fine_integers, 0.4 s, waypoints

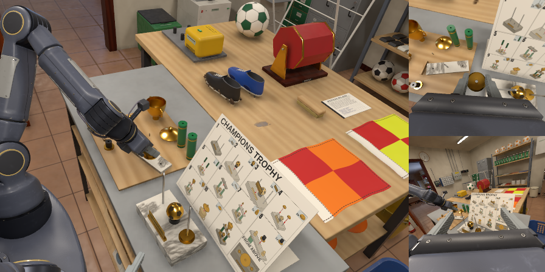R 283 -343 357, 75 66 -7, 65 -75 -12, 110. L 441 110 191, 60 10 -80, 16 -99 -1, 38. Base. Camera 155 -562 876, 44 62 -65, 86 -50 10
28322,-34348,35745,-18740,-5799,-16645,11000,44090,10981,19083,-29157,-2289,-9797,3804,0,0,0

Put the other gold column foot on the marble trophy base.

28332,-34408,35748,-18741,-5805,-16645,11000,44003,1992,21929,-30017,1295,-10102,0,-1,-5,-3
